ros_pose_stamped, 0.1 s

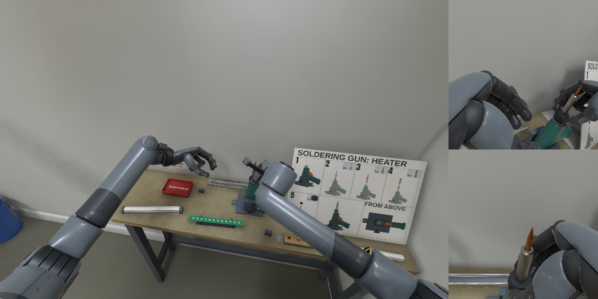R 644 -2 163, 17 43 -89, 93 -37 0, 22, tips 17 28 123, 25 67 124, 6 66 124, -13 40 60. L 618 158 210, -23 -81 -54, -96 28 -1, 27, tips 17 -25 123, 25 -68 125, 6 -68 124, -13 -41 67. Base. Camera 134 15 709, 76 14 -63, 18 -98 0
right_pose: {position: {x: 0.6442, y: -0.0020, z: 0.1633}, orientation: {x: -0.803, y: -0.546, z: -0.197, w: 0.135}}
right_gripper: {position: 0.0224}
right_thumb: {thumb_x: 0.0170, thumb_y: 0.0278, thumb_z: 0.1231}
right_index: {index_x: 0.0254, index_y: 0.0674, index_z: 0.1243}
right_middle: {middle_x: 0.0056, middle_y: 0.0660, middle_z: 0.1242}
right_ring: {ring_x: -0.0132, ring_y: 0.0401, ring_z: 0.0598}
left_pose: {position: {x: 0.6176, y: 0.1584, z: 0.2098}, orientation: {x: 0.525, y: -0.704, z: 0.290, w: 0.380}}
left_gripper: {position: 0.0270}
left_thumb: {thumb_x: 0.0169, thumb_y: -0.0249, thumb_z: 0.1232}
left_index: {index_x: 0.0255, index_y: -0.0683, index_z: 0.1245}
left_middle: {middle_x: 0.0056, middle_y: -0.0685, middle_z: 0.1242}
left_ring: {ring_x: -0.0131, ring_y: -0.0406, ring_z: 0.0667}
base: {forward: 0.0000, left: 0.0000, turn_left: 0.000}

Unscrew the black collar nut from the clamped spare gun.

right_pose: {position: {x: 0.6452, y: -0.0011, z: 0.1633}, orientation: {x: -0.684, y: -0.689, z: -0.169, w: 0.172}}
right_gripper: {position: 0.0075}
right_thumb: {thumb_x: 0.0178, thumb_y: 0.0430, thumb_z: 0.1185}
right_index: {index_x: 0.0244, index_y: 0.0603, index_z: 0.1224}
right_middle: {middle_x: 0.0056, middle_y: 0.0580, middle_z: 0.1214}
right_ring: {ring_x: -0.0132, ring_y: 0.0406, ring_z: 0.0577}
left_pose: {position: {x: 0.6176, y: 0.1593, z: 0.2097}, orientation: {x: 0.525, y: -0.704, z: 0.290, w: 0.380}}
left_gripper: {position: 0.0272}
left_thumb: {thumb_x: 0.0170, thumb_y: -0.0254, thumb_z: 0.1234}
left_index: {index_x: 0.0254, index_y: -0.0685, index_z: 0.1246}
left_middle: {middle_x: 0.0056, middle_y: -0.0687, middle_z: 0.1243}
left_ring: {ring_x: -0.0132, ring_y: -0.0406, ring_z: 0.0673}
